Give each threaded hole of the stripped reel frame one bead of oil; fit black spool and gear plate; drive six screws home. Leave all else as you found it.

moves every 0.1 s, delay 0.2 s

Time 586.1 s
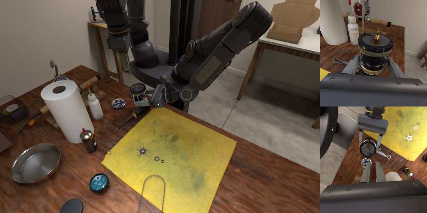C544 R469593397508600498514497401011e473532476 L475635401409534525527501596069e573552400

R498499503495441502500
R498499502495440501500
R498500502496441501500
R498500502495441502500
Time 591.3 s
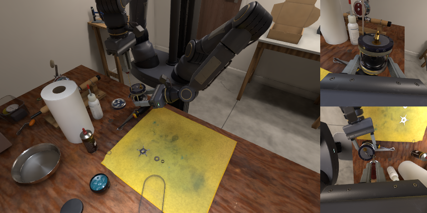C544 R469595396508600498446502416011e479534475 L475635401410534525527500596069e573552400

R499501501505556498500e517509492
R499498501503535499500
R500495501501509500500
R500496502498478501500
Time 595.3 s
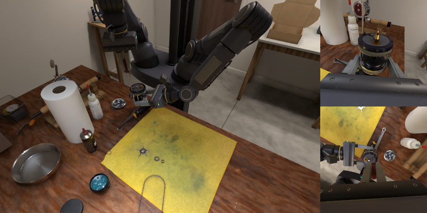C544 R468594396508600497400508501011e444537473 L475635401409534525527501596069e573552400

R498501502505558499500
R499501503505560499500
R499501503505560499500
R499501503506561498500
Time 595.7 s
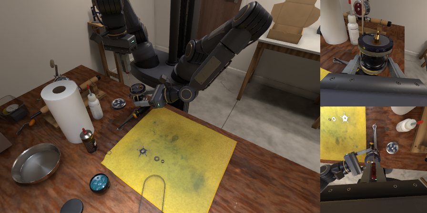C544 R467595396509600497417509555011e448535475 L475635401410534525527500596069e573552400

R499501503505560498500
R500501504505560499500
R500501504506562499500e516496502
R500501504506561498500e516497501
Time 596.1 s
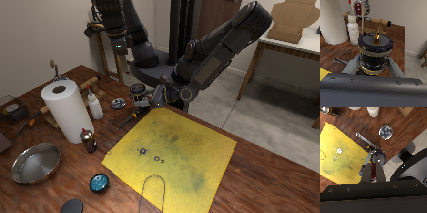C544 R467595396509600497490504599011e452534476 L475635401410534525527500596069e573552400

R501501503505561498500
R502501503505561499500
R502501503505560499500
R502501503505561498500
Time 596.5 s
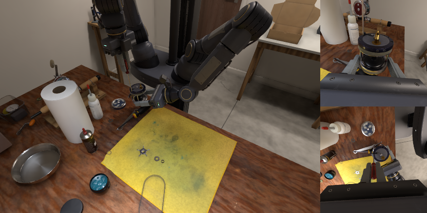C544 R467595397509600497572496569011e458532477 L475635401410534525527500596069e573552400

R501501502505561498500
R502501501506561498500e518501497
R502501501506561498500
R502501501505562499500
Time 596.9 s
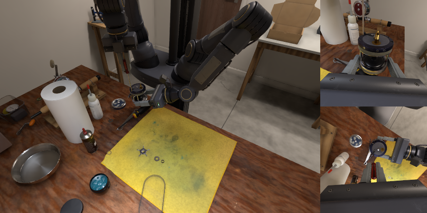C544 R468595397508600497599491487011e464531478 L475635401410534525527500596069e573552400

R501501501505561499500
R501501500505560498500
R500501500505559498500e518505495
R500501500505561499500
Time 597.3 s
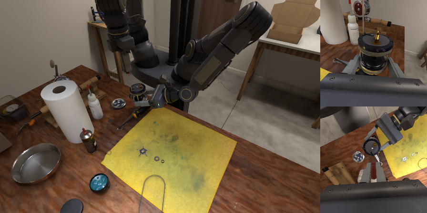C544 R468595397508600497550494414011e471532477 L475635402410534525527500596069e573552400

R500501500505561499500
R500501500505561498500
R499501501505561498500
R499501501505561499500
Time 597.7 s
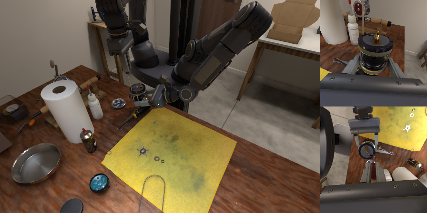C544 R469595396508600497465501406011e478534475 L475635401410534525527500596069e573552400

R499501501505560499500e519510492
R499501501505558499500
R499498501503537499500
R499495502501509500500
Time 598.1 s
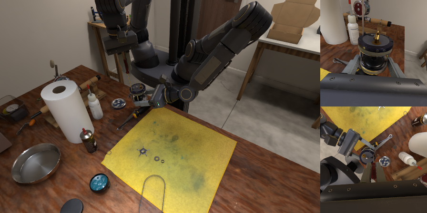C544 R468595396509600497406507468011e485536473 L475635401410534525527500596069e573552400

R500496502498478501500
R501498502496453501500
R501499503495442501500
R501498503495440501500
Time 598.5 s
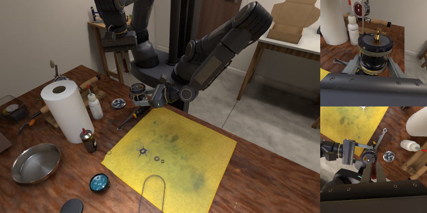C544 R468594396508600497401508486011e486537472 L475634401409534525527501596069e573552400

R501499503495440501500
R501499503495441501500e488496503
R500499503494440501500
R500499503494439502500
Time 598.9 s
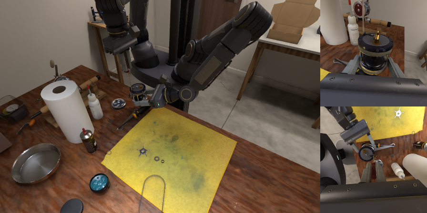C544 R468594396509600498448503415011e479534475 L475635401409534525527501596069e573552400

R499499504495439502500
R499500504495441501500
R498499503495440501500
R498499502495441502500
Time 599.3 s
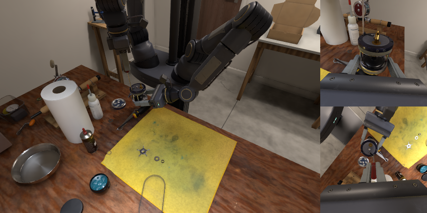C544 R469594397508600498534495406011e472532476 L475635401409534525527501596069e573552400

R499499502495439502500e487500500
R499500502495440501500
R498499502495441501500
R497499501495441502500
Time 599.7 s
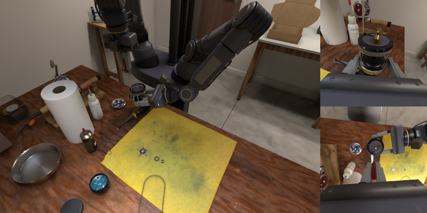C544 R468594397508600498595491469011e465532477 L475635401409534525527501596069e573552400

R498499501494440502500
R499500501494439501500e488502498
R499499501495441501500
R499499500495440502500
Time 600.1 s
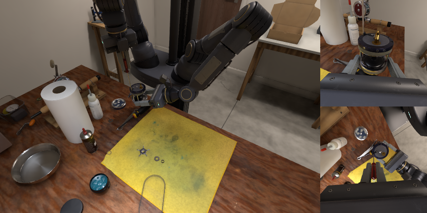C544 R467594397508600497583494555011e459532477 L475635401409534525527501596069e573552400

R499499500495439502500
R500499500495441501500
R500499500494442501500
R500499500494439501500
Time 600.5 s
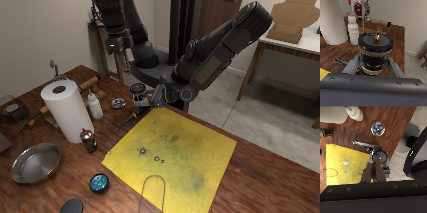C544 R467594397508600498509501600011e453533476 L475635401409534525527501596069e573552400

R501499500495440502500e492504496
R502500500495440502500
R502500501495440501500
R501499502495445501500
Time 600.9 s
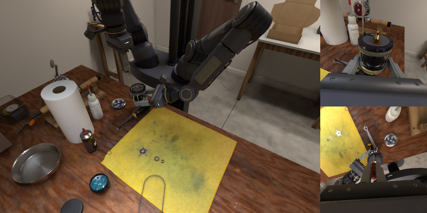C544 R467593396508600498429508570011e448535475 L475635401409534525527501596069e573552400

R500499502497465501500
R500499502499488500500
hold
hold
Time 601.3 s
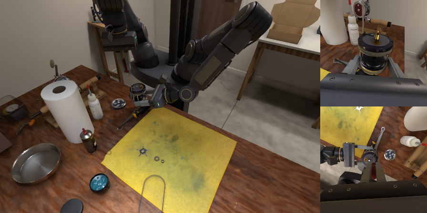C544 R468594396508600498400508503011e445536474 L475635401409534525527501596069e573552400

R500503501500500500500
R500506501500503500500
R499504502502524500500
R498502502504547499500
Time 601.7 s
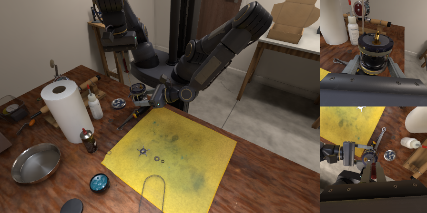C544 R468594396509600498400509501011e444537473 L475635401409534525527501596069e573552400

R499501502504558499500
R499501503505559499500e514495503
R499501503505560499500
R499502503505560499500
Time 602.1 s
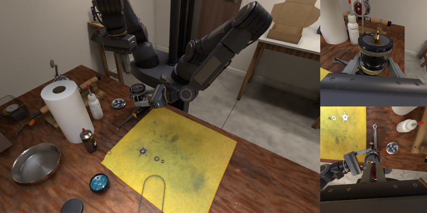C544 R467595396509600497416509554011e447535474 L475635401410535525527500596069e573552400

R499502503505560498500
R499502504505561498500
R500501504505561499500
R501501504505560499500e516497501
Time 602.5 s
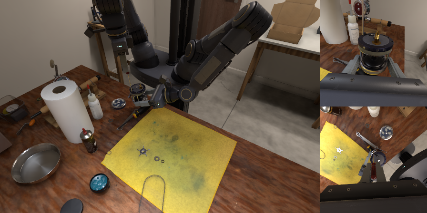C544 R467595396509600497488504599011e452533476 L475635401410535525527500596069e573552400

R501501503505559498500e517498500
R501501503506561498500
R502501503506560498500
R502501503505560498500
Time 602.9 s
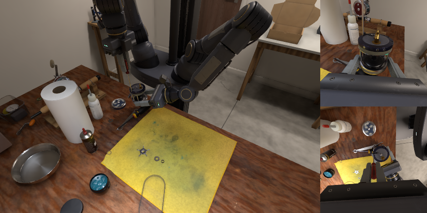C544 R467595397508600497570496572011e458532477 L475635402410534525527500596069e573552400

R502502502505559499500
R502501502505557499500
R501498502503535499500
R500495502501514499500
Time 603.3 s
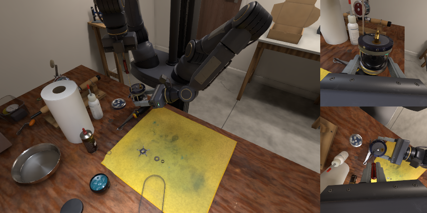C544 R468595397508600497599491491011e464532477 L475635401410534525527500596069e573552400

hold
R499497501
hold
R500499502
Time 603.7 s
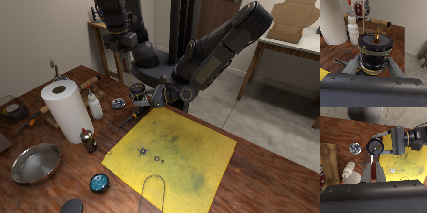C544 R468594397509600497591491461011e466532477 L475634401409534525527501596069e573552400

R500499502500496500500
R499496502498478500500
R497493502496458500500e491500500
R496491502495447501500
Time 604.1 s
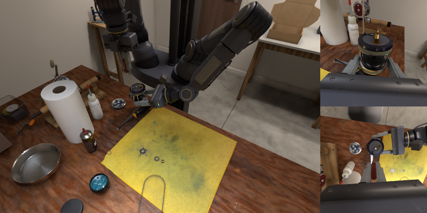C544 R468594397509600498592491463011e466532477 L475635401409534525527501596069e573552400

R498492501495446502500
R505493498495446502500
R510496496495446501500
R510500496495446501500
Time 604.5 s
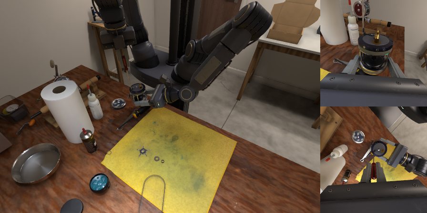C544 R467591397509600498594492532011e461532477 L475635401409534525527501596069e573552400

R507503497495450501500
R504502499496468501500
R501500501498488500500
hold
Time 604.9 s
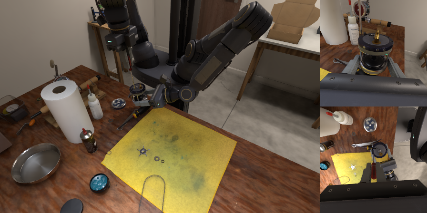C544 R471591395509600498544498590011e457533475 L475635401409534525527501596069e573552400

hold
R500501501
R501502501
R501501502
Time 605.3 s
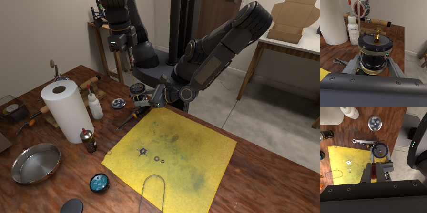C544 R471591395509600497534499594011e457533475 L475635401409534525527501596069e573552400

hold
hold
hold
R500502502
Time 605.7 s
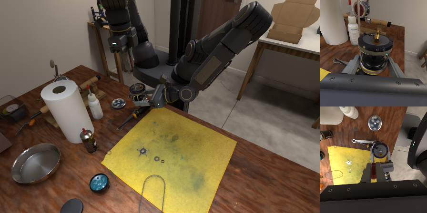C544 R472591395509600497534499594011e457533475 L475635401409534525527501596069e573552400

R500505501
R500506501
R500505502501504500500
R500502503502524499500
R500502503504545499500e513498501
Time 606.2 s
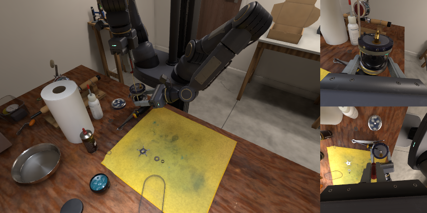C544 R472593395509600497534499594011e457534474 L475635401409534525527501596069e573552400

R501501503506556499500
R502501503506558499500
R501501503506560498500
R501501503506560498500
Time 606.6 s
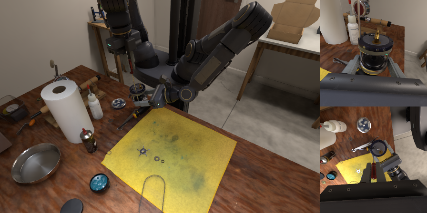C544 R472594395509600497578494562011e461533475 L475635402410534525527500596069e573552400

R501502502506558498500
R502502502506558499500e518501497
R502501502506559498500
R502501501506560498500
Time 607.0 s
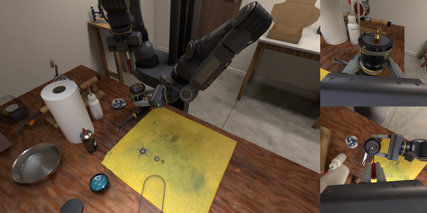C544 R472594395509599497597490480011e466532476 L475635401410534525527500596069e573552400

R501502501506560498500
R501502501506558498500
R501501501506558498500e518506495
R501501500506559498500
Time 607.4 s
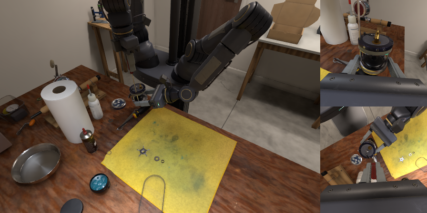C544 R473594395509600497546493412011e473533475 L475635401409534525527500596069e573552400

R501501500506559498500
R500502500506559498500
R500502501506559498500
R500502501506559498500
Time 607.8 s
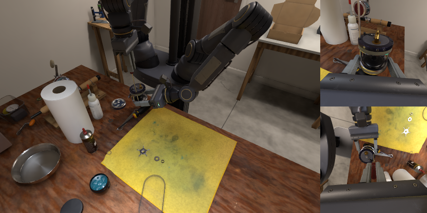C544 R473593394509600497463501407011e480535474 L475635401409534525527500596069e573552400

R499501501505558498500e516508494
R499501501505554498500
R500498502503535499500
R500496502501509500500
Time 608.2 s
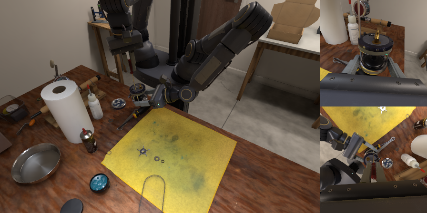C544 R473594394509600497405508469011e486538472 L475635401409534525527500596069e573552400

R500496502498477500500
R500498502496453501500
R501498502494443501500
R501498503494441501500
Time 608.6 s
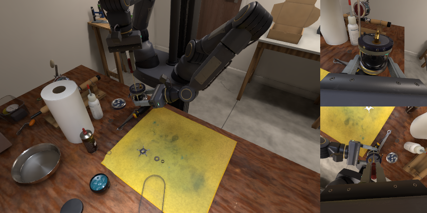C544 R473593394509600498402509484011e487538471 L475634401409534525527501596069e573552400

R501499503494440501500e488495503
R501500503494441501500
R500499503494439502500
R499499504494439501500
